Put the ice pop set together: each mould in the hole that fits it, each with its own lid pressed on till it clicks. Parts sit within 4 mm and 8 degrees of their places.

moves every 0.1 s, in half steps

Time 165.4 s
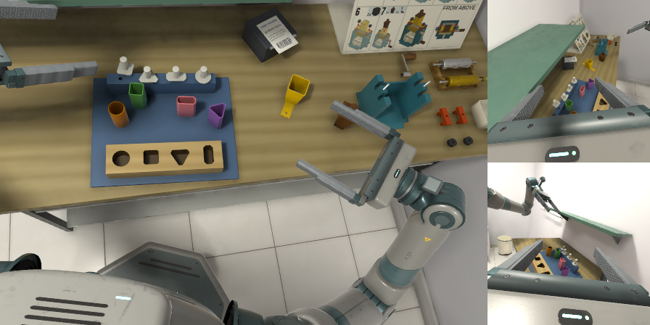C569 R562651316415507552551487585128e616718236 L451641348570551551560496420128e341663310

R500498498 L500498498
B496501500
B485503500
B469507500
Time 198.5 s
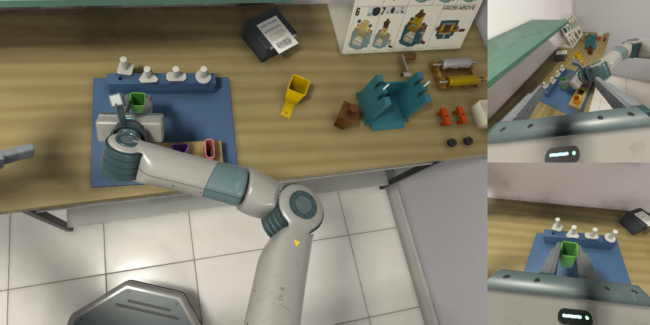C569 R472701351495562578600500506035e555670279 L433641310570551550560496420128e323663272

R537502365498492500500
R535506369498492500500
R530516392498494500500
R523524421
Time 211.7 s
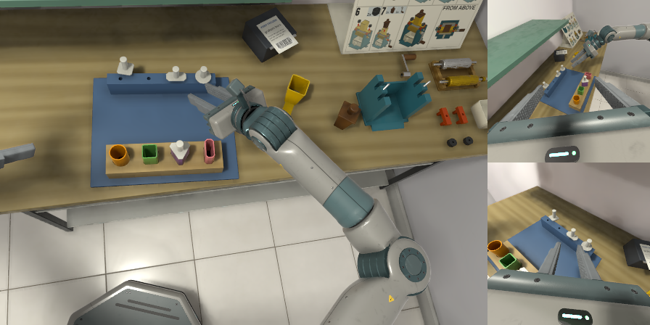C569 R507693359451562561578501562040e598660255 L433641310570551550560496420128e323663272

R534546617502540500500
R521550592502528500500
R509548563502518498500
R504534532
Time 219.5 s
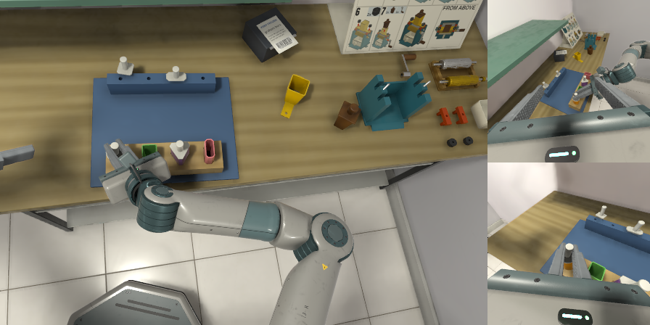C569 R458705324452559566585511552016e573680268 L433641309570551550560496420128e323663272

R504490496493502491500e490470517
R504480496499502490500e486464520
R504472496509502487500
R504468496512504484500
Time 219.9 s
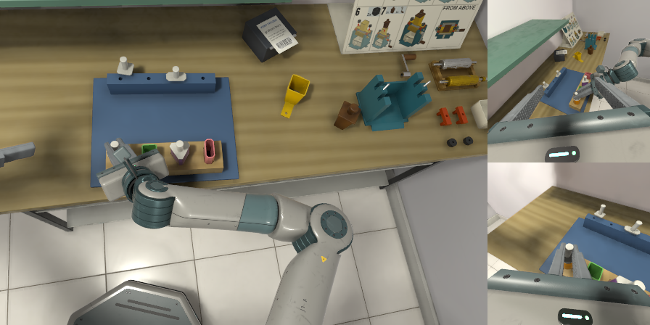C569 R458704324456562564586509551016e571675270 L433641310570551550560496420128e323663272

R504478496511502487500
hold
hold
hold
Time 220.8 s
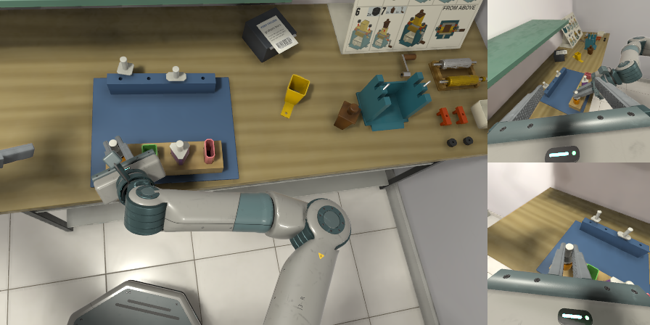C569 R459701324460561569587500550016e569673272 L433641310570551550560496420128e323663272

R502512500
R502516498
R500520498
R500524498
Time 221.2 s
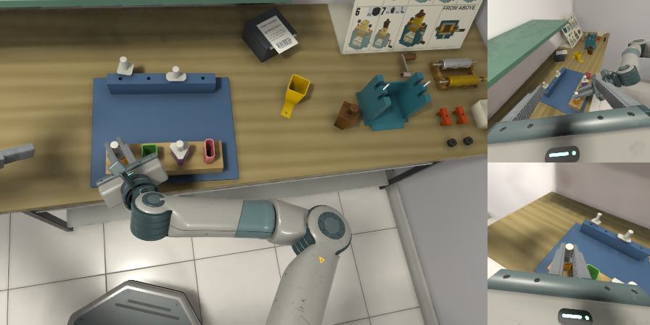C569 R459703324458556571585498552016e571677269 L433641310570551550560496420128e323663272

R500530498
R502532498e501518492
R504532498
R504534498
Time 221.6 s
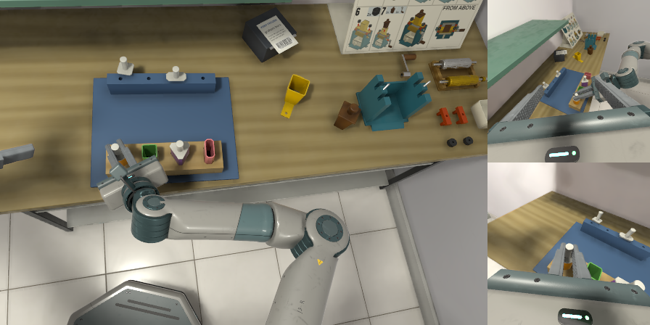C569 R459706324457554572585497552016e571680268 L433641309570551550560496420128e323663272

R502536500
R502536500
hold
hold
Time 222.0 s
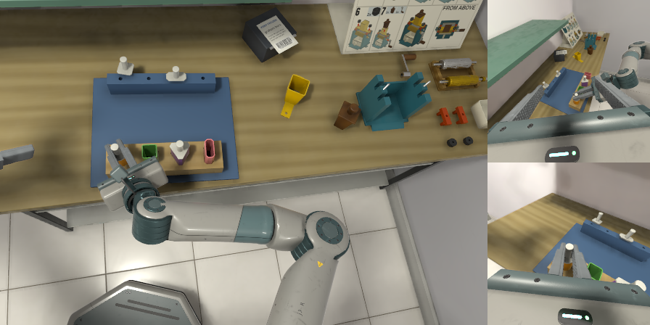C569 R458706324457553573585497552016e572681268 L433641309570551550560496420128e323663272

hold
R504518498
R504502498494502497516
R504498498
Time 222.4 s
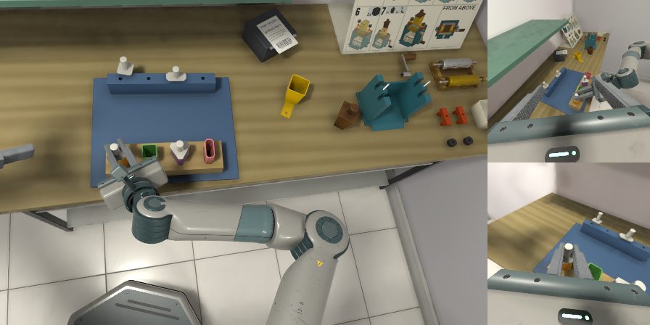C569 R459706325457554573585498552032e571680268 L433641310570551550560496420128e323663272

R504496496
R502496496
hold
hold
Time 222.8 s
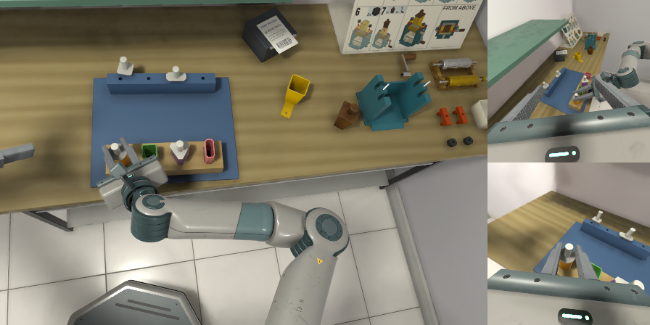C569 R459706324458555572585498552032e571679269 L433641310570551550560496420128e323663272

hold
hold
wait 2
R503472494
R506446495e504458514
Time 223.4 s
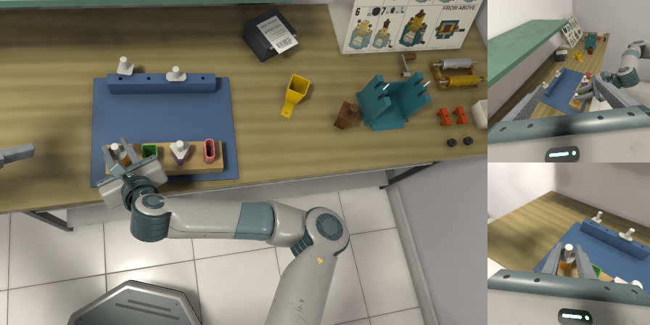C569 R459705324458555572586498552032e571679269 L433641310570551550560496420128e323663272

R506430517
R507434545500504500500
R505458582498510500500
R505480610496516500504e469474524
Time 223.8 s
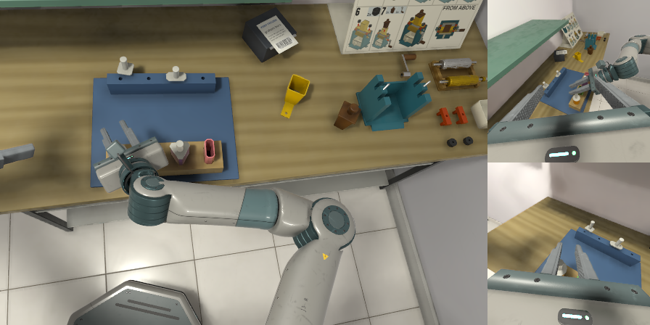C569 R460695330459556572586498550032e570670272 L433641310570551550560496420128e323663272

R502500627496520502500e457484525
R503510633496522502504
R503516633498522502500
R503520631498522502500
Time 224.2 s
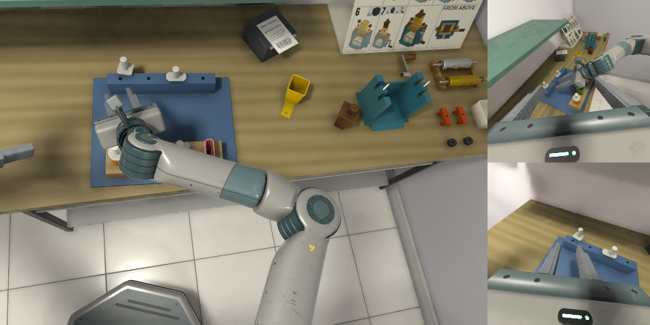C569 R460696355468558575592500539038e562668277 L433641310570551550560496420128e323663272

R501524629498522502500e430502524
R498530623498520502500
R498532601498514502500
R496530573500508500500
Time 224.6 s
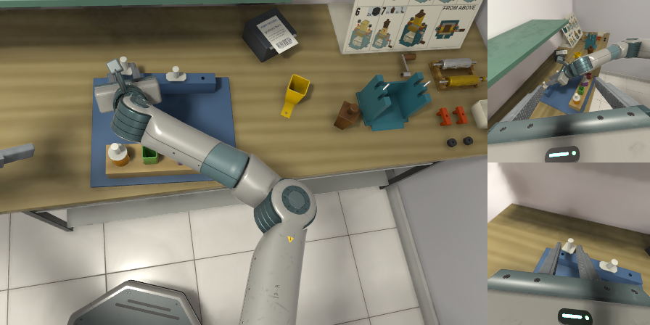C569 R459701375475559577596502529038e551668280 L433641310570551550560496420128e323663272

R499520540
R500510518502502500500
hold
hold
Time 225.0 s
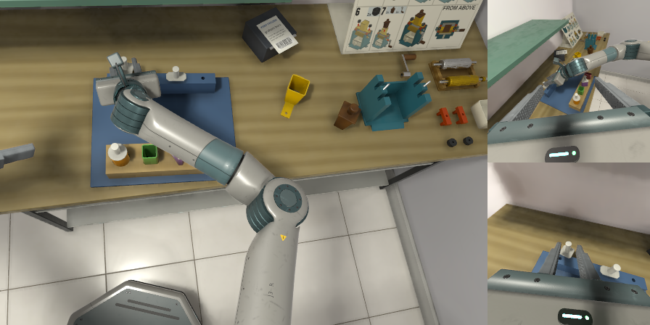C569 R459703379477559578596502528038e547669281 L433641310570551550560496420128e323663272

hold
R497510508
R492524521
R490538531
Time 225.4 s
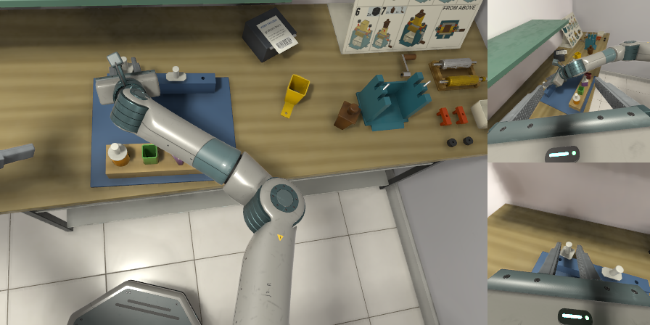C569 R458706381476558578596502528038e546670281 L433641310570551550560496420128e323663272

R490542535
R492536531
R493526523
R497514512
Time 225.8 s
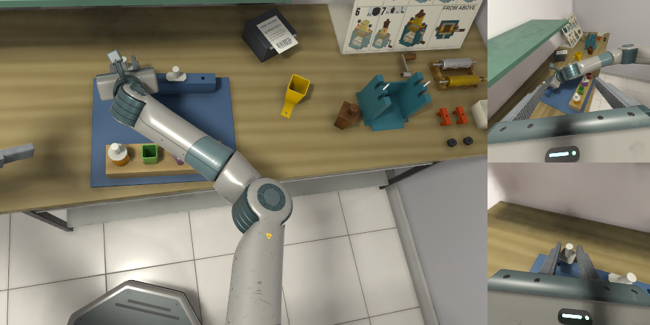C569 R457711386477559578596501528038e540673282 L433641310570551550560496420128e323663272

hold
hold
R502496498500500500471
hold
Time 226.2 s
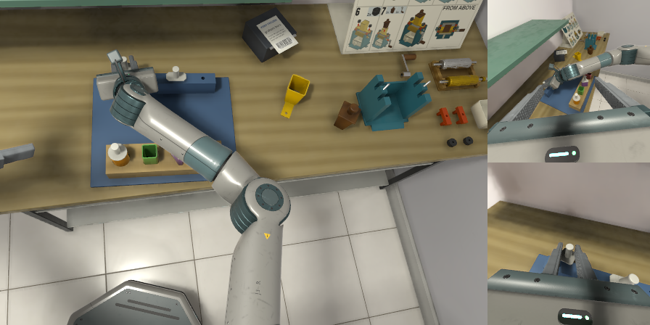C569 R456712387477558578596502528017e539673282 L433641310570551550560496420128e323663272

hold
hold
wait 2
R502472498
R502442498
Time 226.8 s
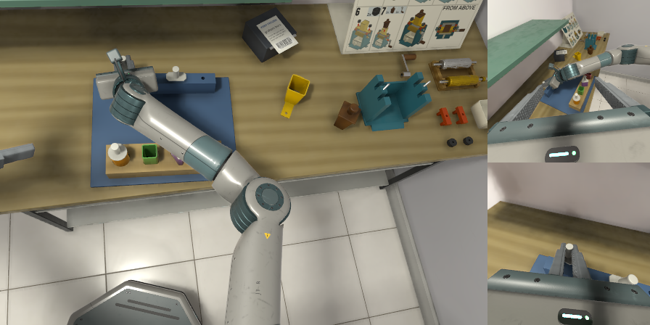C569 R456710387477558578596502528016e539673282 L433641310570551550560496420128e323663272

R502404496e506442513
R503384490
R512386466502498502500
R521404439502494502500
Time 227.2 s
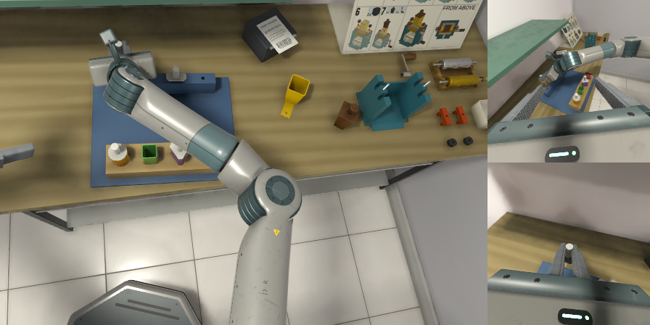C569 R456695386476558578596502528016e542663284 L433641310570551550560496420128e323663272

R534436408504490502500
R541460387506488501500
R544480372506488501500e605512464
R545486368506488501500e600512460
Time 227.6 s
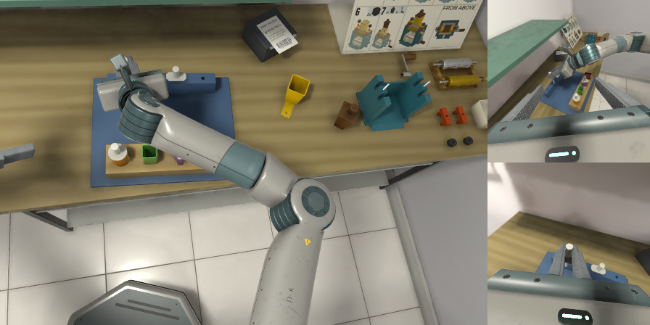C569 R463686367471555578594501534016e557662280 L433641310570551550560496420128e323663272

R545488368504486502500e596512457
R545490368504486502500e593514453
R545490368504486502500e591514449
R545492368506488501500e585514448
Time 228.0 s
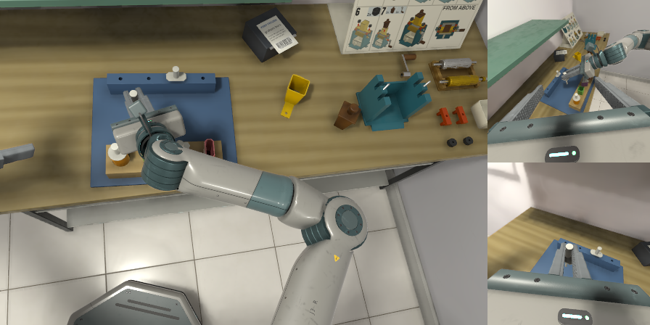C569 R471684345465552578591501541016e573664272 L433641310570551550560496420128e323663272

R544500372506488501500e576516447
R539516383504490502500e570530446
R528546414e549548452
R516574448e528560461
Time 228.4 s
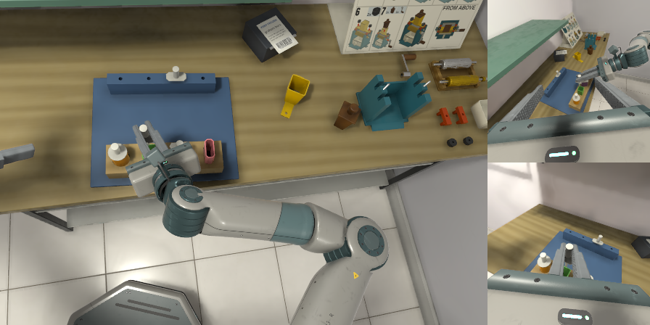C569 R477688328460550577589500546016e585668263 L433641310570551550560496420128e323663272

R507584477500498500500e512562468
R503576492e505554475
R502548496e502536484
R502524496e501518492
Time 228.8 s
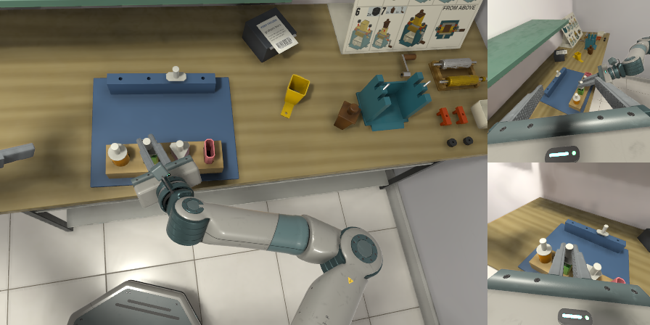C569 R477699326460550577589500546016e587677259 L433641310570551550560496420128e323663272

hold
hold
hold
R502506498500502502500
R502516498498502504500
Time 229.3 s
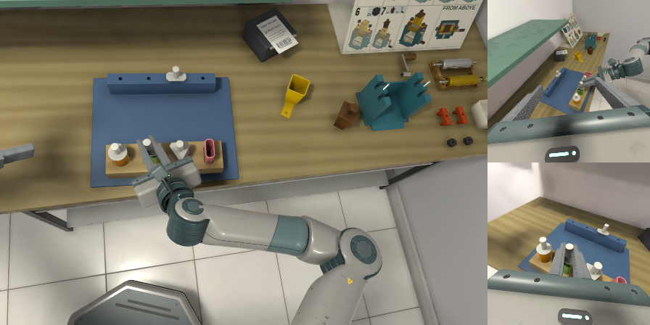C569 R477700326460550577589500546016e587678259 L433641310570551550560496420128e323663272

R500522498
R502524498500502504500
R502530498
R502538496
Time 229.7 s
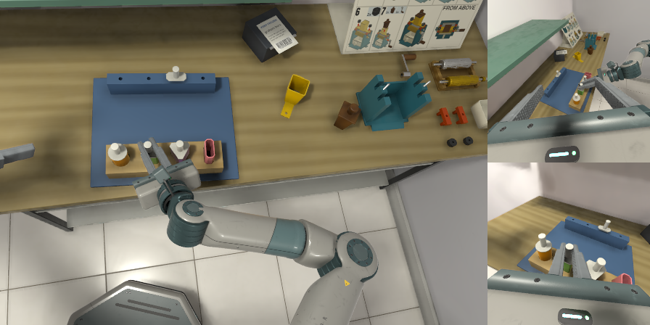C569 R477705326460550577589502545016e586683257 L433641310570551550560496420128e323663272

R500536498e496540482
R502542498e492550479
R502544498e492542483
Re493530489
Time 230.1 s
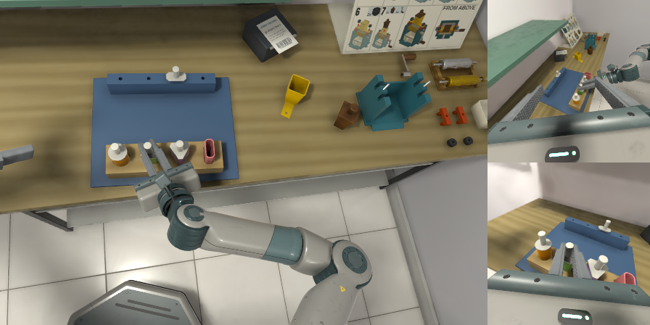C569 R477706326459546579589502545017e586689254 L433641309570551550560496420128e323663272

hold
hold
hold
R502518496
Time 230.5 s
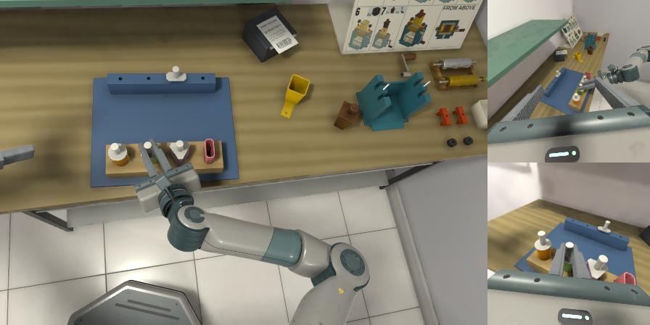C569 R477706326459545580589501545016e586690253 L433641309570551550560496420128e323663272

R502504496488500497516
R502498496
R502498496
R502496496496500498500
